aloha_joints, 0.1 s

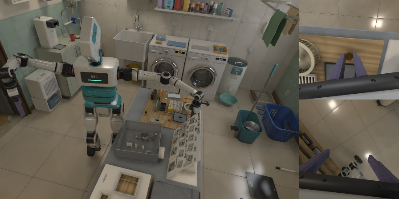R joints 141 59 -127 86 -67 101 -104, 450 -409 269, 0 0 -100, -82 -58 0, 128. L joints 71 89 -83 38 -81 82 38, 241 798 35, 0 0 -100, 100 0 0, 25. Torso joints 361. Base. Camera 1364 372 1105, -79 4 -61, 0 100 7
[1.240, 1.559, -1.451, 0.665, -1.410, 1.439, 0.666, 0.19, 2.465, 1.022, -2.215, 1.500, -1.163, 1.756, -1.819, 1.00, 0.361, 0.000, 0.000, 0.000]

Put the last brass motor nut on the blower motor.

[1.298, 1.630, -1.375, 0.800, -1.503, 1.531, 0.741, 0.00, 2.465, 1.024, -2.215, 1.501, -1.163, 1.756, -1.819, 1.00, 0.361, 0.000, 0.000, 0.000]
